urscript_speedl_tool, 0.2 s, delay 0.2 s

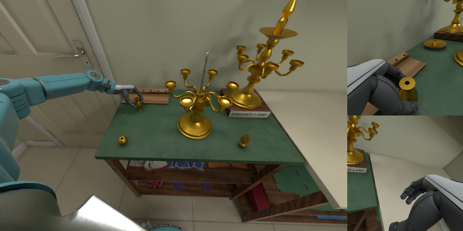R 452 194 100, -9 99 10, 76 0 65, 52, tips 15 13 124, 24 80 125, 6 80 125. L -190 446 518, 49 82 -29, -52 0 -86, 29, tips 15 -24 124, 24 -68 125, 6 -69 125. Base. Camera 488, 0 72 69, 100 0 0

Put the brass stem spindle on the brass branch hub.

speedl(in_tool([0.000, 0.000, 0.000, 0.00, 0.00, 0.00]), a=5) # right
rq_move(116) # right
set_thumb([0.000, 0.000, 0.000]) # right
set_index([0.000, 0.000, 0.000]) # right
set_middle([0.000, 0.000, 0.000]) # right
speedl(in_tool([0.118, -0.016, -0.064, 0.00, 0.00, 0.00]), a=5) # left
rq_move(217) # left
set_thumb([0.000, 0.000, 0.000]) # left
set_index([0.000, 0.000, 0.000]) # left
set_middle([0.000, 0.000, 0.000]) # left
set_base([0.000, 0.000, 0.00])
